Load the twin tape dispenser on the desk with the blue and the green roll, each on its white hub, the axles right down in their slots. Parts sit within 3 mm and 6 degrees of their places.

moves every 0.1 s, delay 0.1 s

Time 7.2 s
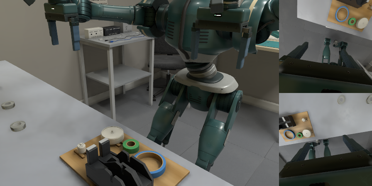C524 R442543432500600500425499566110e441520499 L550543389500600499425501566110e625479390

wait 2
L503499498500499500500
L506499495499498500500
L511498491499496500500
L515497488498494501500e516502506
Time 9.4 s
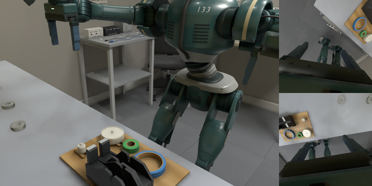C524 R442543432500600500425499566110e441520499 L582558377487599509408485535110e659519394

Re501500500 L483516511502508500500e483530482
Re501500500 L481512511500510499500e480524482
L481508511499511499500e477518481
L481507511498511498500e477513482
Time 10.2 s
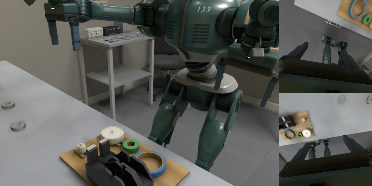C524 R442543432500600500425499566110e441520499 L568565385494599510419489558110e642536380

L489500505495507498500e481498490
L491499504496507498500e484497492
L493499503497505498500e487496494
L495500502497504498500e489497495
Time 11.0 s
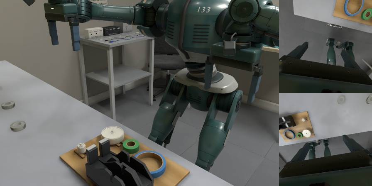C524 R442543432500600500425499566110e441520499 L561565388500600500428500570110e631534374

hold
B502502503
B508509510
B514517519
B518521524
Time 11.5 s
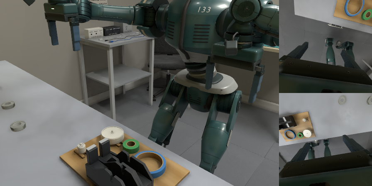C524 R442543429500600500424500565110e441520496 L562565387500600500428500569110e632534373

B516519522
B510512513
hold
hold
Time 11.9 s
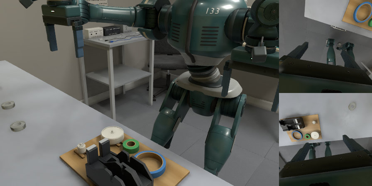C524 R448543411500600501421499561110e442520479 L570565376500600500424500565110e641534367

hold
hold
hold
hold
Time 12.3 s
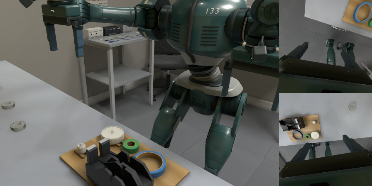C524 R448543412500600500421499561110e442520479 L570565377500600500424500565110e641534367

hold
R501500499 L499500500
R504500497e501495499 L498500500
R511500494500499500500e502491498 L495500501
R518500489e504486494 L492500502e492497495
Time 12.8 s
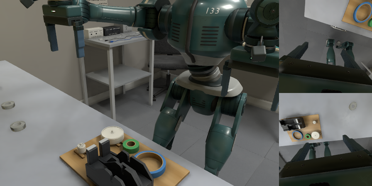C524 R449543411500600501421499561110e442519479 L570565377500600500424500565110e640534367

R527501483500498500500e508482488 L489501503e489495495
R535504478500498500500e512477484 L487501504e487496494
R542511474500498500500e514483479 L485502504e485496493
R545519472500498500500e515496474 L484504504e485495493
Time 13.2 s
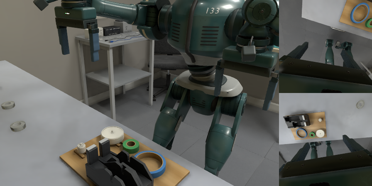C524 R459544405499600501419499559110e446512475 L566565378500600500424500565110e636533365

R546532471500497499500e516508469 L484505504e485497494
R546543471 L485506504e484501495
R547554471499498500500 L485506504e486504495
R546561472499498500500 L487506503e487504496
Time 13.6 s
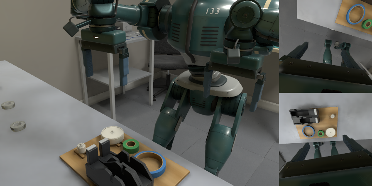C524 R480559391500600501417499556110e453513462 L558567380500600500424500565110e629532363

R546566472499497499500 L490506503e488502498
R544567472 L493504502
R538564476499498500500 L496503501
R532562480
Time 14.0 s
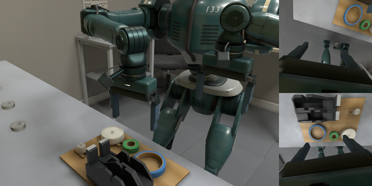C524 R497582381500600500416500554110e463525448 L554569381500600500424500565110e624533361

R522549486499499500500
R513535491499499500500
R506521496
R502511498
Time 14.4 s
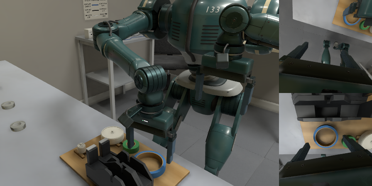C524 R508605375500600500414500552110e474536441 L554570381500600500424500565110e624533361

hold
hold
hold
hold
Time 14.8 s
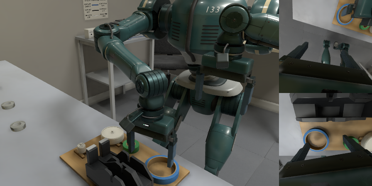C524 R508606375500600500414500552110e475538440 L554570381500600500424500565110e624533361

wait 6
R505501497 L502500496
R512502494 L504499490
R519508491 L507498481
R519513490 L510498475
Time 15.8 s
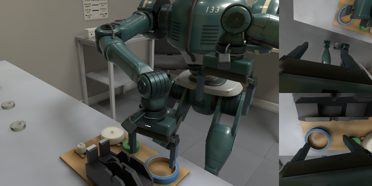C524 R510607373500600500414500552110e477538439 L555570379500600500424500565110e625533362

R513516493 L512499472
R506515497 L511499473
R501511499 L507499481
R500506500 L504500490
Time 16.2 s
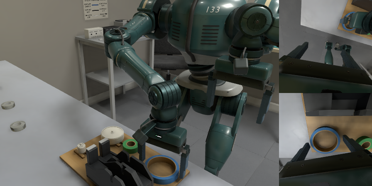C524 R516613370500600500414500552110e484542436 L559569369500600500424500565110e632533364

L502500496
hold
R500500500
R500500500500500500460
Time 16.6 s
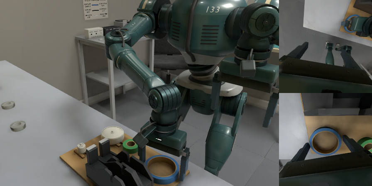C524 R516614370500600500414500552110e484542436 L560569366500600500424500565110e633533364

R500500500500500500460
R500500500500500500460
R500500500500500500460
R500500500500500500490
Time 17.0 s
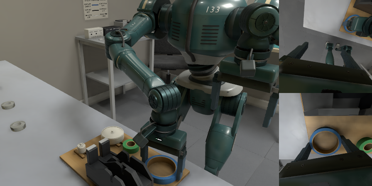C524 R516614370500600500414500552093e484542436 L560569366500600500424500565110e633533364

R500500500500500500490
R500500500500500500490
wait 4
R500495500
R500488500500500499500
R500474500496501497500 L497499500500497500500
R500462499492503493500 L493497500500493500500
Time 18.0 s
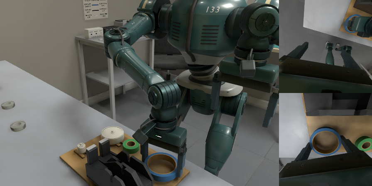C524 R516611370501600499414501552093e483541436 L560569366500600500424500565110e633533364

R499453498485507486500 L485494501500486500500
R500452498479509481500 L476491501500480500500e475491492
R499455497475510477500 L465488501500475500500e466485490
R499460496473511476500 L459487502500474500500e460481492
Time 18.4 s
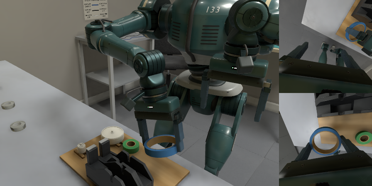C524 R516592370520594474423531556093e467536445 L553566366500600500411500545110e627531362

R498469496473511475500 L456487502500473500500e456479494
R499478496473511475500 L456487502500473500500
R498488496473511476500 L456490502500473500500
R500492496472511476500 L455492501500472501500
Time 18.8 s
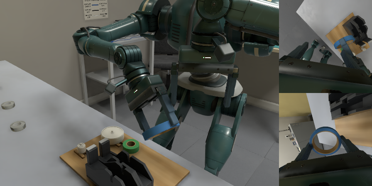C524 R514581367540566436452575546093e452544463 L535560367501600501400501509109e609524359

R507494498470509478500 L455496498499471502500
R511493500469508480500 L457500497499472502500
R498500498476509481500 L469501500499479500500
R497501498481508483500 L479501501499485500500
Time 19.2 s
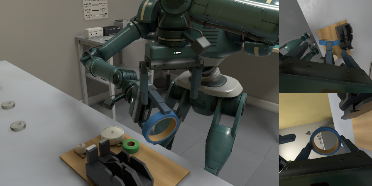C524 R515578367544520413486598515093e454568479 L518559367501600501404501471110e592521361

R497501499488506489500 L490500500499492501500
R499502499494504494500 L497500499500496501500
L499500500
hold
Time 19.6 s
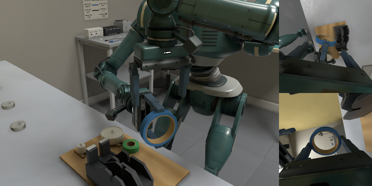C524 R514578366539500408500600500093e464584486 L514559368500600500408500460110e586520362

R499500500500500500500
hold
R500500500
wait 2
L501504499
L501509498
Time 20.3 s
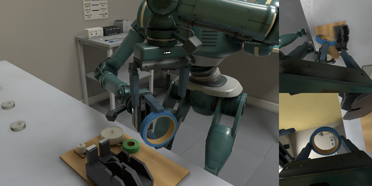C524 R514578366539500408500600500093e465584486 L513559368500600500408500461110e586520362

L501519496
L500527496
L501533497
L500533499
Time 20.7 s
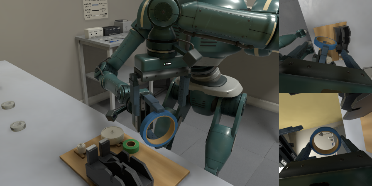C524 R514578366539500408500600500093e465584486 L514566366500600500408500461110e587524361

L500528500
L500520500
L500512500
L500506500
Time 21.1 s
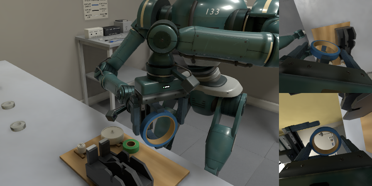C524 R514578366539500408500600500093e465584486 L514578366500600500408500461110e588530361

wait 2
L500500500500500500460
L500500500500500500460
L500500500500500500460
hold
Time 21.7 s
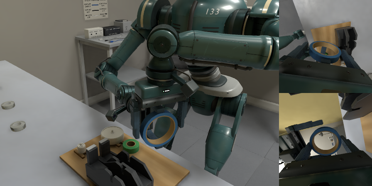C524 R514578366539500408500600500093e465584486 L514580366500600500408500461110e588530361

L500500500500500500460
L500500500500500500460
L500500500500500500490
L500500500500500500490
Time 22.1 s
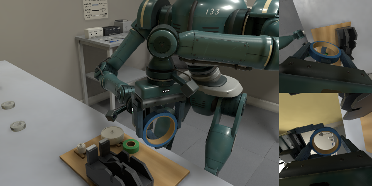C524 R514578366539500408500600500093e465584486 L514580366500600500408500461093e588530361

L500500500500500500490
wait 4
R500500500499500500515
hold
hold
hold
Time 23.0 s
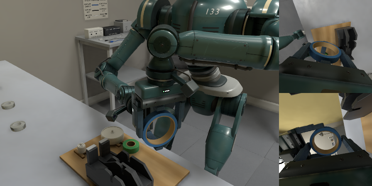C524 R514578366539500408500600500106e465585486 L514580366500600500408500461093e588530361

R499500503
R497500508
R493500516501500501500
R489500523502500501500e489494524
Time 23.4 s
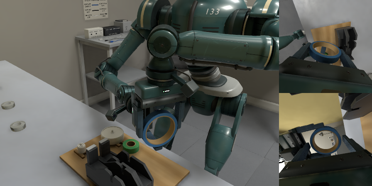C524 R513578367539500408500600500108e464585487 L514580366500600500408500461093e588530361

R485499527508499504500e481485525
R481498528517498509500
R477497527525497513500
R473497528531497516500
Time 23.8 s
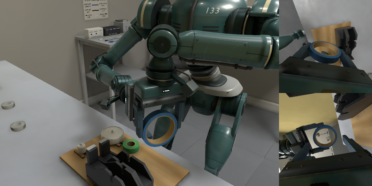C524 R507578378539513409494599512108e457578496 L514580366500600500408500461093e588530361

R470498530535497518460
R469501531536497519460
R468508532536496519460
R469518531536496519500
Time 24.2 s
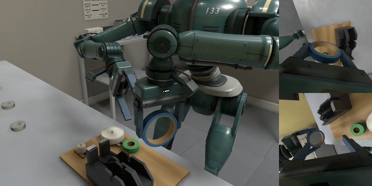C524 R495577390533562429471579554108e443554495 L514580366500600500408500461093e588530361

R470527529537497519500
R473535525536497519460
R478537520533497517460
R484534514527498514460
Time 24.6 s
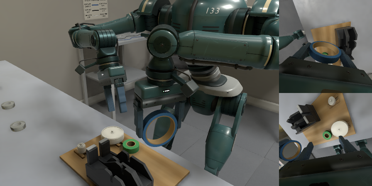C524 R483587403515595471452532582081e442544485 L514580366500600500408500461093e588530361

R490526508519499510460
R495516504510499506467
R498508501
hold
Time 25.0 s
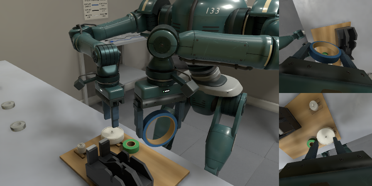C524 R478598407501600500448501585045e445543475 L514580366500600500408500461093e588530361

hold
hold
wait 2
R501502500500500500484
R501506500
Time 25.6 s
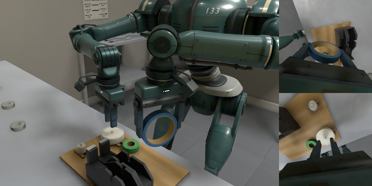C524 R478599407500600500448500585030e446544474 L514580366500600500408500461093e588530361

R502512500
R501516500
R501516500
R500513500
